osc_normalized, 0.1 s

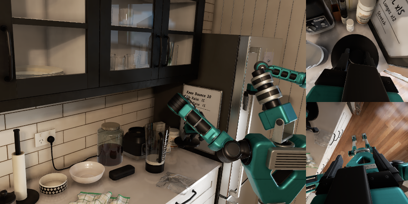R 283 22 439, 0 0 -100, 0 -100 0, 94. L 521 298 176, 60 12 -79, 20 -98 0, 46. Camera -1004 685 781, 96 -10 -25, -9 -99 6

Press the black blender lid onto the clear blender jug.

[0.000, 0.000, 0.000, 0.000, 0.000, 0.000, -1.00, -0.009, 0.022, 0.147, 0.002, -0.014, 0.074, 0.22]
